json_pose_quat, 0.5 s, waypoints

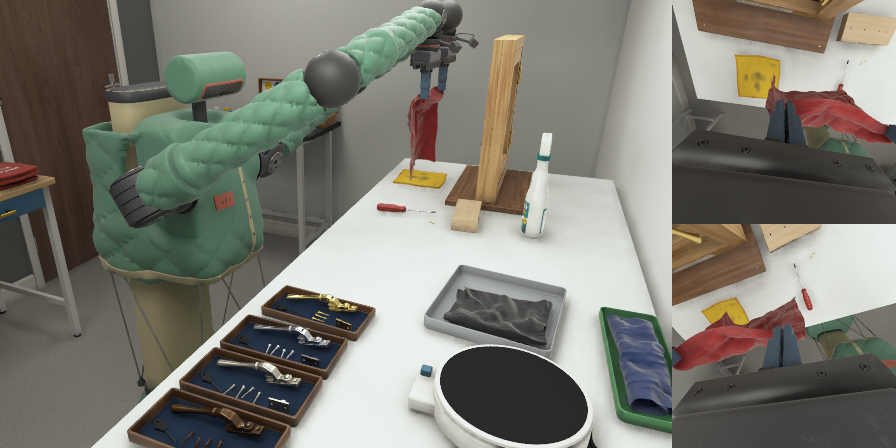R 574 381 345, 0 0 -100, 0 -100 0, 2. L 576 558 346, 0 0 -100, 0 -100 0, 2. Base. Camera 1004 -1059 558, -41 83 -39, 90 45 0
{"right": {"position": [0.574, 0.381, 0.345], "rotation": [0.001, -1.000, 0.002, 0.000], "gripper": 0.002}, "left": {"position": [0.576, 0.558, 0.346], "rotation": [0.000, -1.000, 0.002, 0.000], "gripper": 0.002}, "base": [0.000, 0.000, 0.000]}

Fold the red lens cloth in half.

{"right": {"position": [0.574, 0.380, 0.369], "rotation": [0.001, -1.000, 0.002, -0.001]}, "left": {"position": [0.575, 0.557, 0.372], "rotation": [0.001, -1.000, 0.001, 0.000], "gripper": 0.006}}
